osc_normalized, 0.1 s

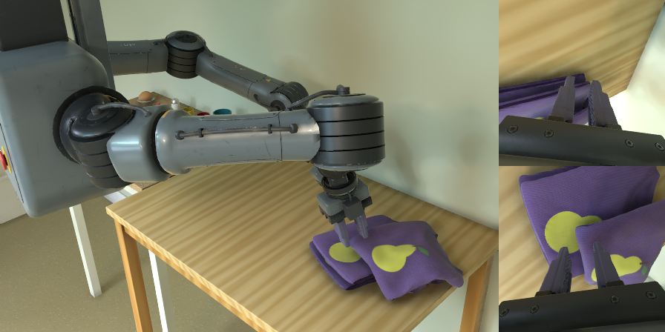R 494 -276 91, 25 -5 -97, 95 -20 25, 32. L 617 -149 74, 42 -41 -81, 86 -12 50, 22. Base. Camera -162 -980 777, 45 76 -47, 85 -53 -5

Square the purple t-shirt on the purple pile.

[0.005, 0.004, 0.000, 0.000, 0.000, 0.000, 0.31, 0.000, 0.000, 0.000, 0.000, 0.000, 0.000, 0.53, 0.000, 0.000, 0.000]
